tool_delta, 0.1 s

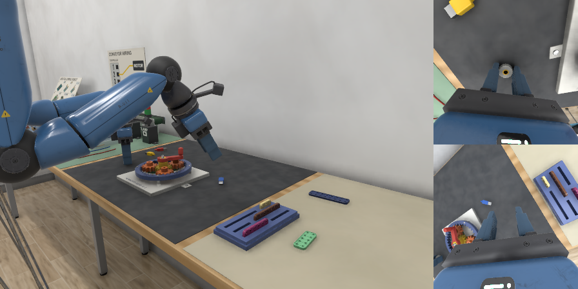R -22 221 765, 41 86 31, 38 15 -91, 42. L -336 343 1098, 0 100 0, 31 0 -95, 28. Base. Camera 360, -1 26 96, 100 4 0

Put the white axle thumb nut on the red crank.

R500500500 L500500492500500500472 B500500500
